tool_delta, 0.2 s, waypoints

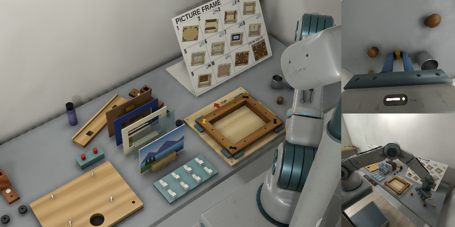R 472 1207 1278, -1 100 0, -99 -1 -10, 23. Base. Camera 1224, 0 73 68, 100 0 0

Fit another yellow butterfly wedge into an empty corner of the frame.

R500500500500500500477 B500500500
